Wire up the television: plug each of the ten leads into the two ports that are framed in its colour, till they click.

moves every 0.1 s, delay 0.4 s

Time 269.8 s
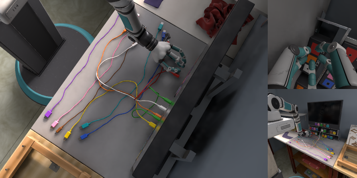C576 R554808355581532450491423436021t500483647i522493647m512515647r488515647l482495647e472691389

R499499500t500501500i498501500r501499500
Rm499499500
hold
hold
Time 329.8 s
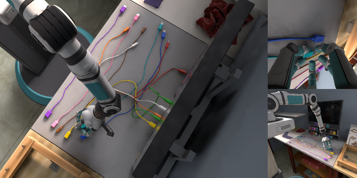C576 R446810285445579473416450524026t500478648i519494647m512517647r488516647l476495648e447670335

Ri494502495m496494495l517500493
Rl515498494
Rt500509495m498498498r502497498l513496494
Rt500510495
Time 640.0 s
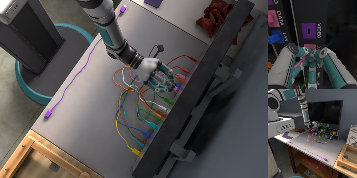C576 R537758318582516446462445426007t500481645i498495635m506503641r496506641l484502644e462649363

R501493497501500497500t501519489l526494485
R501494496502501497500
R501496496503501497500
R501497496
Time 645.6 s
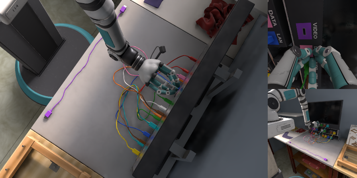C576 R539756317583514446460446426014t500485647i514495646m509512647r491512647l485496646e462649362

R484490522506503509500
R484499527507504511500
R482504532506505512500
R480506534506505513500
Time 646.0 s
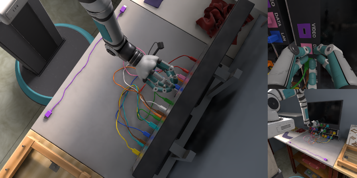C576 R534753322580525446464448423028t500478647i520493646m513517647r487517646l480493646e459639366

R480505536506505513500
R480502537505505513500
R480501537505504513500
R480501537505504512500
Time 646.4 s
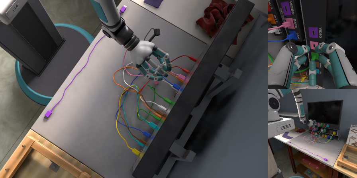C576 R527755335570543444468449420031t500476647i522493646m514519647r486519646l478493646e457629377

R481501537505504512500
R481501537505504512500
R481501537505504512500
R482501537504503512500
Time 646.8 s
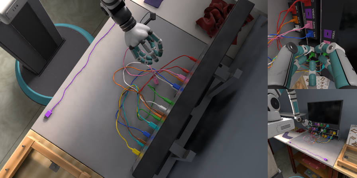C576 R518757351557559443472449419032t500476647i522493646m514519647r486519646l477493646e454621390

R482502536504503511500
R483502533504503510500
R486501526504502508500
R490500519503501506500
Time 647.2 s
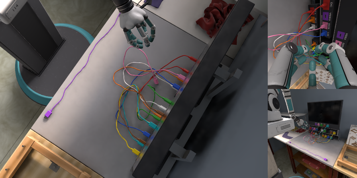C576 R510758368542572445477450417032t500476647i522493646m514519647r486519646l477493646e450616401

R494500510502501504500
R497500503
hold
hold
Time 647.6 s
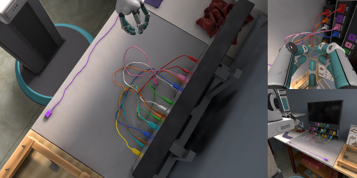C576 R503759380531579448481451415032t500476647i522493646m514519647r486519646l477493646e448614407

hold
hold
R500499498
R500500497
hold
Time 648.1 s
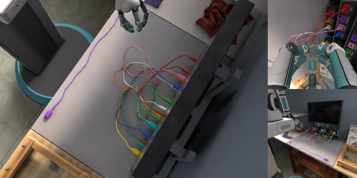C576 R503759381530580448481452415032t500476647i522493646m514519647r486519646l477493646e448614408

hold
hold
R504505491499501499500t500497500i503499500m502503500r498503500l497499500
R509512481499502499500t500494500i506498500m504505500r496505500l494498500
R512517475499503499500
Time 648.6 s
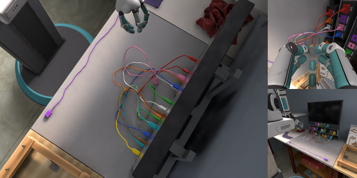C576 R503760380530580448481452415032t500476647i522493646m514519647r486519646l477493646e448614407

R514519473498503499500m502503500
R515521473498503499500
R514522474499503499500
R513523475499503499500
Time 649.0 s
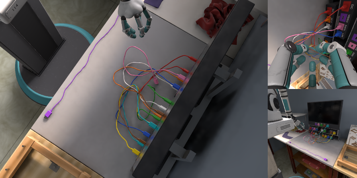C576 R507764373529579446478451416041t500471647i527491646m517523647r483523646l473491646e453619404

R512526477498503499500
R508530484
R503533493499501499500
R498533500
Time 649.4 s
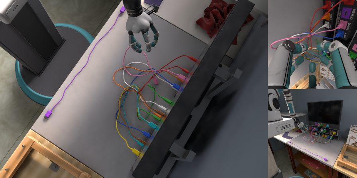C576 R514774362527578443474449418044t500470647i528491646m518524647r482524646l472491647e461630398

R496530504t500502500i499500500m499498500r501499500l501501500
R497524505t500506500i496501500m497496500r503496500l505502500
R497517504m497496500
R498508503t500506500i496502500m496495500r503496500l505501500
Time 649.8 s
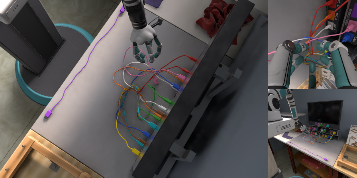C576 R516789358526576441472448420044t500470647i528491646m518524647r482524647l472491647e468644396

R498502501t500506500i496502500m496495500r503496500l505501500
Rt500506500i496501500m496495500r503496500l505501500
Rt500506500i496501500m496495500r503496500l505502500
Rt500506500i496501500m496495500r503496500l505502500
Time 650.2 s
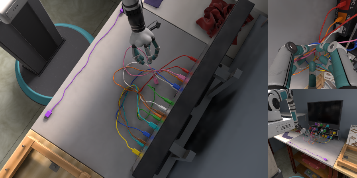C576 R516797359526576441472448420033t500476647i525492646m515520647r485521647l476492647e470651397

Rt500506500i496501500m496495499r503496500l505502500
Rt500506500i495502500m496495499r503495500l505502500
Rt500506500i495502500m497495500r503495500l505502500
Rt500506500i495502500m497496500r503495500l506502500
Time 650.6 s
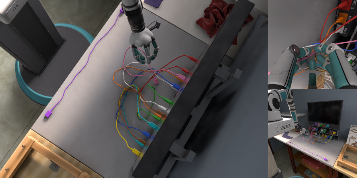C576 R516797360526576441472448420020t500484647i520493647m510514647r488516647l482494647e470651397

Rt500506500i495502500m497495500r504495500l506502500
Rt500507499i495502500m496494502r504495499l507502499
Rt500508499i494502499m495494501r505494500l509502501
Ri493502499m494492498r506492501l510502500
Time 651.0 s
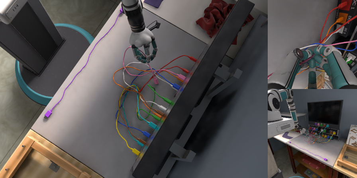C576 R516797360526576441472448420007t500491647i515495647m507509647r492511647l487496647e470651397

Ri492502500r506491499l511503497
Ri490503500r506491497l512503495
Ri488504498r506491496
Rr504495497
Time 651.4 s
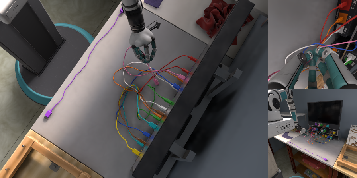C576 R516797360526576441472448420002t500493650i513496649m505507651r494509650l489497652e470651397

Rt500509496r505492496l509503496
Rt500515493i481506490m490487492r510486492l517505491
R499495500t500515493i482507490m490488492
R497486502500498500500t500502497i493503494m497497497r503496496l506502495
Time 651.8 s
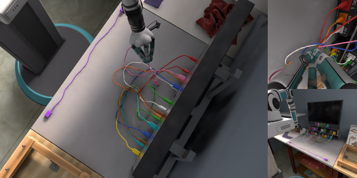C576 R516797360526576441472448420001t500492651i512496652m505506651r494507651l490497652e470651397

R496478503500495500500t500488498i511497498m508513500r494509497l490497497
R494475503499491499500t500480496i515496495m512518497r489515496l480493498
R493477501498488499500t500482498i514496496m514520497r488517496l483494495
R493482499498486498500t500489498m508511497r492510498l489496497
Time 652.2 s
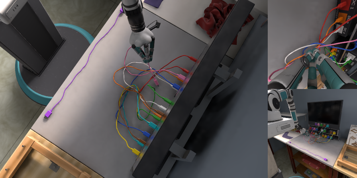C576 R515794360527576441473448419001t500492651i511496652m505506651r494508652l490497651e469649397

R494486498498485498500m503504498r497504499
R494490497498484498500m500500499l499499501
R494492497498484498500m500499500l500500501
R494493497498484498500
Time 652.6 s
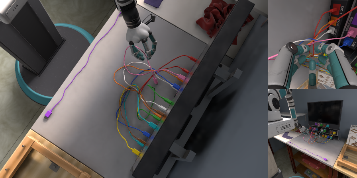C576 R514785361538575445486446417039t500473647i525492647m517523647r484522647l474492646e466639396

R494495498498484498500m500500501
R494496497498485498500
R495495497499485498500
R494495497499484497500
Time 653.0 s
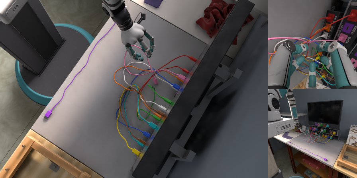C576 R512782360552572454504444417040t500472646i527491647m517523646r484522646l473491647e464636390

R494496497499484497500
R494497497499484498500
R495497497499484498500
R495497497500484497500
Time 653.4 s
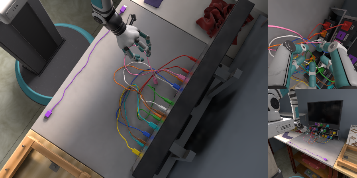C576 R510780359564569466521442422040t500472646i527491647m517523647r484522646l473491647e462635382

R495498497500485497500
R495498496500485497500
R495499497500484497500
R495499497500484497500
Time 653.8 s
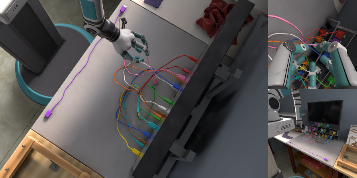C576 R509779359572567481537440430040t500472646i527491647m517523647r484522646l473491647e459635372

R495499497500484497500
R496500496500484497500
R496501496501484497500
R496503497501484498500
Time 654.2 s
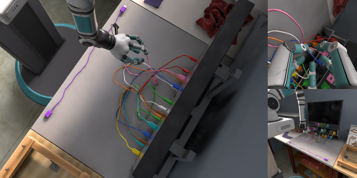C576 R507779358577563498550438440040t500472646i527491647m517523647r484522646l473491647e455637360

R497505498501485498500
R498509498501485497500
R499513499501487498500
R500517499500491499500
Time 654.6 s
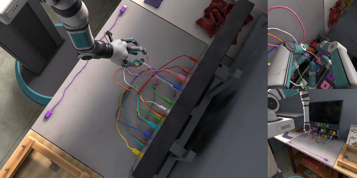C576 R506779357578560517560436453040t500472646i527491647m517523647r484522646l473491647e451640351

R501516500500495499500
R500509501
R499501500500499500500
R499498500
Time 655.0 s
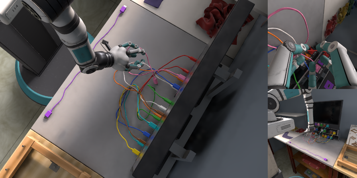C576 R506785357575558532566434464040t500472646i527491647m517523647r484522646l473491647e449647344

hold
hold
hold
R500499501
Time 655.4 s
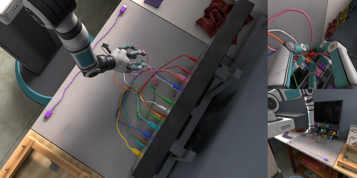C576 R506787357574558534567434466040t500472646i527491647m517523647r484522646l473491647e450650343

hold
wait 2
R504505501500499499500
R509510503500497499500
R512513505500497500500
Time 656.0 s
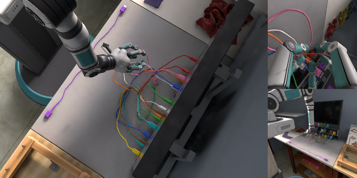C576 R507787357574558534567434466040t500472646i527491647m517523647r484522646l473491647e450650344

R514514506500497500500
R514514507500497500500
R514513507t500501501i498501500m498498500r501499501l502501500
R512511506t500505501i494502500m496495500r503496501l506502500
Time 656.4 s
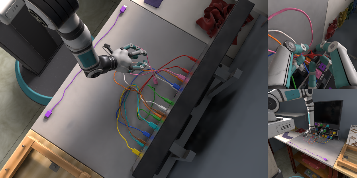C576 R509790358574557536567434467040t500472646i527491647m517523647r484522646l473491647e452654345

R510508505t500508500i491503500m495493500r505494500l509503500
R505503503500500499500t500510499i490503499m494491499r506492499l510503499
Rt500511499i489503499m493491499r507491499l508503499
Rt500505500i494502500m496495500r503495500l506502500
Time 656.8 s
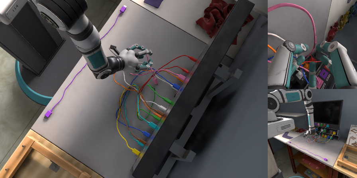C576 R516797361572557538569434470039t500472647i526492647m516522647r484522647l474492647e456661348

R499499499t500505500i495502500m497496500r503496500l505501500
Rt500502499i497501498m498497498r502497498l504501498
Rt500507497i491503495m494492495r506492495l509503495
Rt500501500i498500499m499499499r500498499l502501499
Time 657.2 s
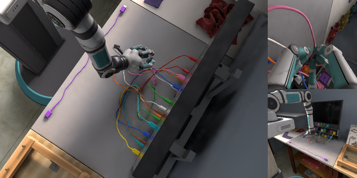C576 R518799362573557538568433470016t500485647i515495647m509513647r491513647l484495647e457663348

Rt500504498i493502497m496494497r504494497l507503496
Rt500508495i487504492m492489492r507489492l513505492
R499498500t500511493i483506489m490486489r510485489l517507489
R500493498l516506490
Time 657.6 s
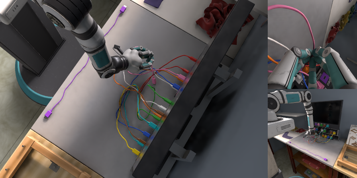C576 R518799362573557538568433470007t500489645i511496645m506509645r493510646l488495646e457663348

R501487495
R502480492i485505490m491488491r509488491
R503476490
R503475490
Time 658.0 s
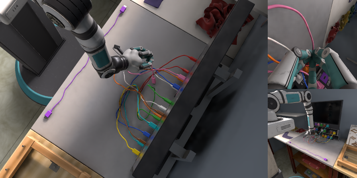C576 R518798362573557538568433470003t500490644i509497645m505507644r494508645l490496645e457662348

R502474492
R502473493
R503473493
R502473496
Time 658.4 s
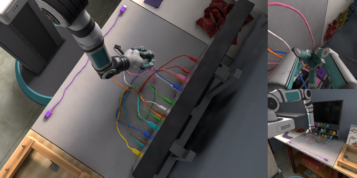C576 R520790358573557538568433470003t500490644i509497645m505507644r494508645l490496645e455654348

R501473499
R500473501
R500473502
R500476504
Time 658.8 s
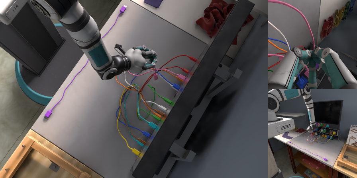C576 R521779355573557538568433470003t500490644i509497645m505507645r494508645l490496645e451644349

R500481504
R499489502
hold
hold
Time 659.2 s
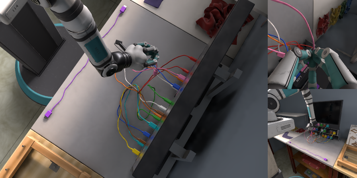C576 R522767356573557538568433470003t500490644i509497645m505507645r494508645l490496645e448634352

hold
hold
R493493503
R487488505500499500500
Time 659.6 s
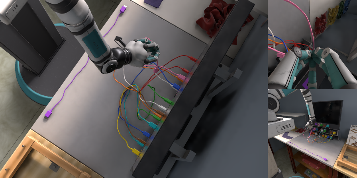C576 R522764357573557538568434470003t500490644i509497645m505507645r494508645l490496645e448632353

R483485508
R481486511
R481487515
R483489518
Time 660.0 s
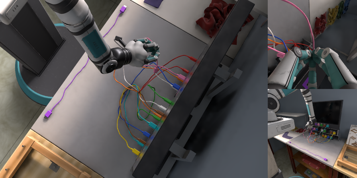C576 R520762358573557538568433470003t500490644i509497645m505507645r494508645l490496645e446630354

R487494521
R490498524
R493503525500499501500
R496507524
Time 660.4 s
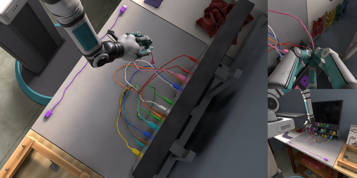C576 R513756363572557539568433470003t500490644i509497645m505507645r494508645l490496645e443623357

R498512523
R500515521500500501500
R502517518
R504518516499500501500
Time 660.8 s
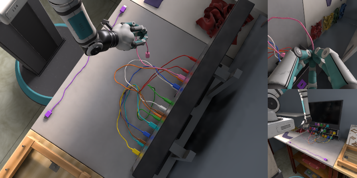C576 R509757373572558539569434471003t500490644i509497645m505507645r494508645l490496645e445622362

R505520514
R505521513499500501500
R504521512
R504521512499500501500
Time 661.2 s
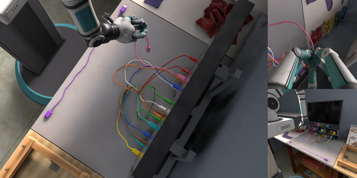C576 R510764382571559539570435471003t500490644i509497645m505507645r494508645l490496645e452627365

R503522511499500502500
R502522511
R501522511499501501500
R499523511
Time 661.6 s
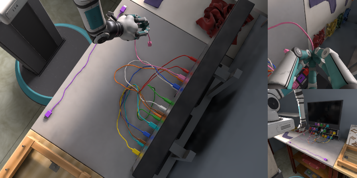C576 R513774388570560538571436472003t500490644i509497645m505507645r494508645l490496645e458636369

R498523511499500501500
R497522511
R496521511500500502500
R494522512
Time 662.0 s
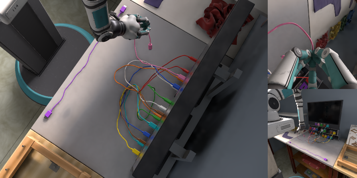C576 R514784393569562537572437472003t500490644i509497645m505507645r494508645l490496645e464645372

R494521513499500501500
R493520514499500501500
R493519515499500501500
R492519515499500501500
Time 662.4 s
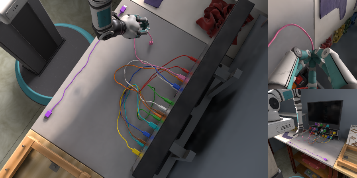C576 R513794398567564537574438473003t500490644i509497645m505507645r494508645l491496645e468653376

R492516513499500501500
R493512510499500501500m492489491r508488491
R496506506500500501500t500503497i492503494m496495494r504494494l508503494
Rt500492500i506499499m504506499r497505499l495499499
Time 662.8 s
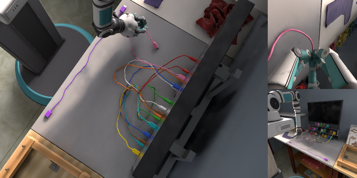C576 R511804404566566536575439474003t500490644i509497645m505507645r494508645l491496645e471662382

Rt500485502i515496502m509513502r491512502l486496502
Rt500486503i514496502m509513503r490512503l485496502
Rt500491502r491510503l487496502
Ri505498501r497504501l495498501
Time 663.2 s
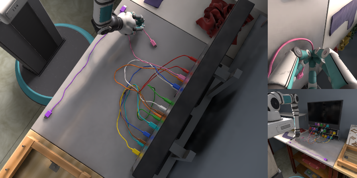C576 R509808408565567535576440474005t500489644i509496645m506508644r494509644l490496645e472665385

hold
Rl501500500
R498498499499500502500
R497497499498500504500
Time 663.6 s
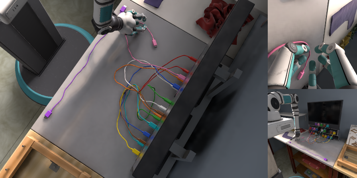C576 R509808408565567536576440474035t500475647i523493646m515520646r484521647l475492646e472665385

R497497499497500505500
R497497499497500505500
R495496498497500506500
R493495497497500506500
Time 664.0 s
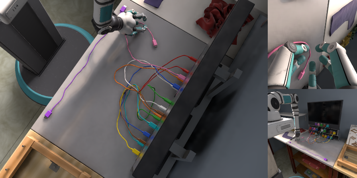C576 R508808408564569535577442475037t500474647i525492647m515521647r484522647l475492647e472663385

R492495496497500506500
R492494495497500506500
R490489495497502505500
R489482495498503503500
